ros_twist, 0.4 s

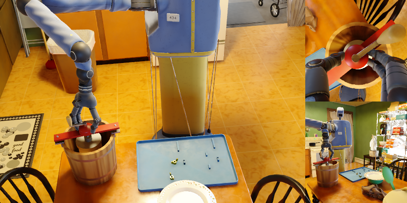R 721 -456 284, 33 -8 -94, -45 -89 -9, 56, tips 0 -40 177, 15 38 178, -15 39 178. Base. Camera 1951 -16 1436, -77 -8 -63, -6 100 -5

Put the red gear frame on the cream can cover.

twist: {linear: {x: -0.001, y: -0.001, z: -0.026}, angular: {x: 0.03, y: -0.03, z: 0.01}}
gripper: {position: 0.041}
thumb: {thumb_x: 0.000, thumb_y: 0.000, thumb_z: 0.000}
index: {index_x: 0.000, index_y: 0.000, index_z: 0.000}
middle: {middle_x: 0.000, middle_y: 0.000, middle_z: 0.000}
cmd_vel: {linear: {x: 0.000, y: 0.000}, angular: {z: 0.000}}
